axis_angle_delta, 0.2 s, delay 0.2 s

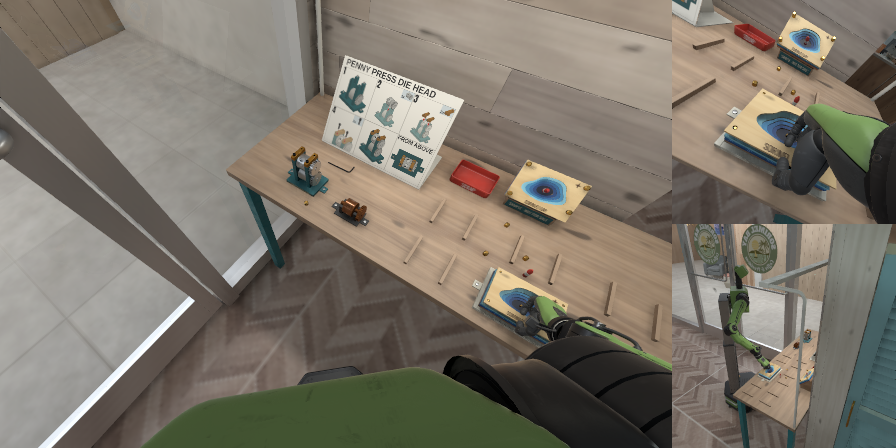R 232 -493 39, 3 15 -99, 72 -68 -8, 10, tips 17 29 106, 18 64 108, 6 45 63, -10 43 55. Base. Head -8 58. Camera 118 -10 782, 53 -7 -85, -14 -99 0

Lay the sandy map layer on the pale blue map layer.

position: 0.1 -0.2 -0.6; rotation: -0.81 -0.59 -0.02 0.7; gripper: 0.0; thumb: 0.0 0.8 -0.5; index: 0.1 -0.8 -0.3; middle: 0.0 -0.1 0.1; ring: 0.0 0.0 0.0
base: 0.0 0.0 0.0
